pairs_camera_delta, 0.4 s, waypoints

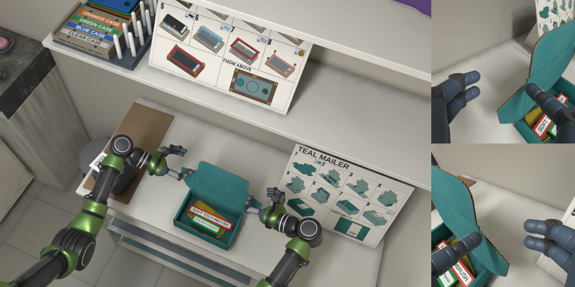R 151 174 1299, -29 -50 81, 95 -24 20, 49, tips 0 -34 131, 12 33 132, -12 33 132. L -107 66 1341, 80 -2 60, 36 82 -45, 61, tips 0 39 145, 12 -39 146, -12 -39 146. Base. Camera 1407, 5 -50 -87

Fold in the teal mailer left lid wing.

R: position x=-11 y=+14 z=+20 grip=-15 thumb thumb_x=+0 thumb_y=+7 thumb_z=-2 index index_x=+0 index_y=-9 index_z=-2 middle middle_x=+0 middle_y=-9 middle_z=-2 | L: position x=+1 y=+21 z=+17 rotation rx=+0.0 ry=-0.3 rz=-0.4 grip=-15 thumb thumb_x=+0 thumb_y=-8 thumb_z=+0 index index_x=+0 index_y=+8 index_z=+0 middle middle_x=+0 middle_y=+8 middle_z=+0 | base forward=+0 left=+0 turn_left=+0.0
